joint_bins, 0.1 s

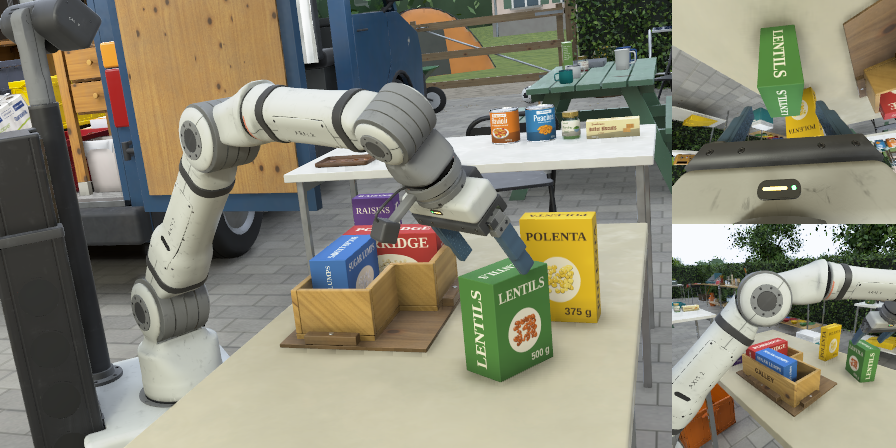R joints 73 35 58 35 86 -89, 368 -572 148, 56 15 -82, -25 97 0, 90. Torso joints 235. Base. Camera -139 -1410 442, 34 91 -23, 92 -37 -12

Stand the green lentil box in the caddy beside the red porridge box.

127 127 134 128 122 125 209 128 128 128 128
